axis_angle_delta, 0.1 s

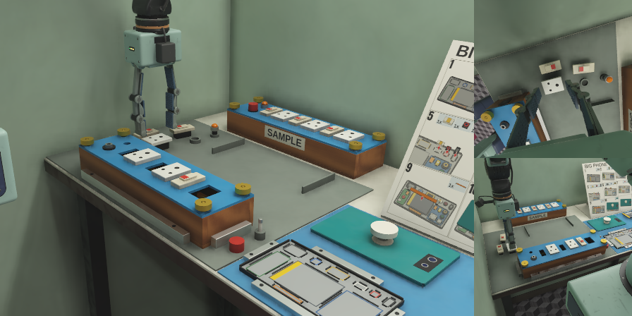R 496 218 862, 0 0 -100, 100 0 0, 62. Base. Camera -69 -619 1200, 64 67 -38, 73 -68 2

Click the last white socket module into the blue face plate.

position: 0.0 0.0 -0.4; rotation: 0.50 -0.59 0.64 0.8
base: 0.0 0.0 0.0
